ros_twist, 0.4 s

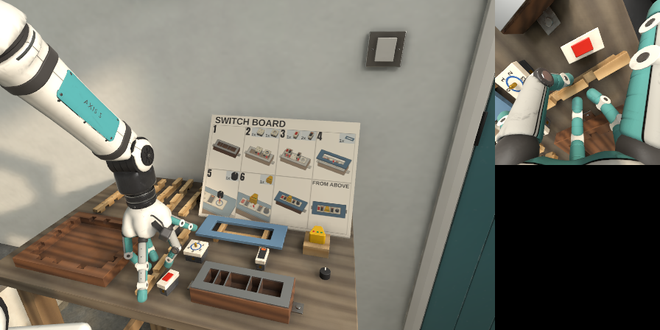R 377 -154 29, -3 -8 -100, 33 94 -9, 30, tips 0 -23 147, 111 -36 131, 14 18 147, -14 18 147, -113 -37 129. Base. Camera -176 -328 497, 91 -5 -40, -6 -100 -2

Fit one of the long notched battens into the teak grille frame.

twist: {linear: {x: 0.001, y: -0.001, z: -0.019}, angular: {x: 0.00, y: 0.00, z: 0.00}}
gripper: {position: 0.030}
thumb: {thumb_x: 0.000, thumb_y: 0.000, thumb_z: 0.000}
index: {index_x: 0.000, index_y: 0.000, index_z: 0.000}
middle: {middle_x: 0.000, middle_y: 0.000, middle_z: 0.000}
ring: {ring_x: 0.000, ring_y: 0.000, ring_z: 0.000}
little: {little_x: 0.000, little_y: 0.000, little_z: 0.000}
cmd_vel: {linear: {x: 0.000, y: 0.000}, angular: {z: 0.000}}
